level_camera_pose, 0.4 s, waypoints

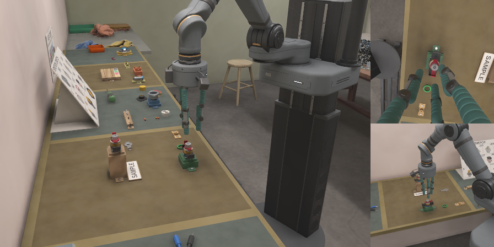R 12 435 977, 0 100 0, -39 0 -92, 37. Base. Camera 562, 0 40 92, 100 0 0
R503609494500600500461500408037 B500500500

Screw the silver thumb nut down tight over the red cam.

R510600500501600500461500408060
